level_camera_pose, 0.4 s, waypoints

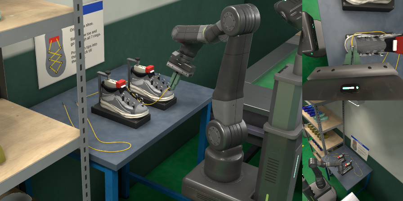R 109 770 1734, -37 92 -12, -79 -24 56, 4. Base. Camera 859, 1 44 90, 100 -3 0
R527693684463592488421476556004 B500500500

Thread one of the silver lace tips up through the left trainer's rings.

R531679690467594493428479566000
